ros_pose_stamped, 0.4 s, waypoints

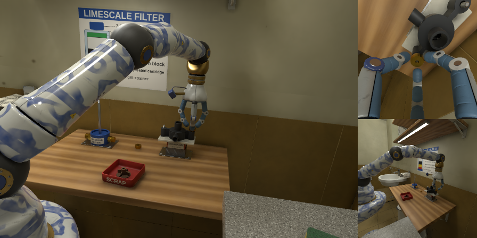R 513 -385 124, -1 0 -100, 99 -10 -1, 28, tips 0 -22 147, 19 11 147, -19 11 147. Base. Camera -298 -274 414, 95 -7 -32, -5 -100 7
pose: {position: {x: 0.5126, y: -0.3852, z: 0.1244}, orientation: {x: -0.742, y: -0.671, z: 0.005, w: 0.005}}
gripper: {position: 0.0279}
thumb: {thumb_x: 0.0000, thumb_y: -0.0221, thumb_z: 0.1470}
index: {index_x: 0.0188, index_y: 0.0111, index_z: 0.1466}
middle: {middle_x: -0.0189, middle_y: 0.0111, middle_z: 0.1467}
base: {forward: 0.0000, left: 0.0000, turn_left: 0.000}

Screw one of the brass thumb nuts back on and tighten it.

pose: {position: {x: 0.5133, y: -0.3854, z: 0.1190}, orientation: {x: -0.447, y: -0.894, z: 0.002, w: 0.004}}
gripper: {position: 0.0280}
thumb: {thumb_x: 0.0000, thumb_y: -0.0219, thumb_z: 0.1463}
index: {index_x: 0.0196, index_y: 0.0113, index_z: 0.1468}
middle: {middle_x: -0.0182, middle_y: 0.0108, middle_z: 0.1467}
base: {forward: 0.0007, left: 0.0002, turn_left: 0.000}
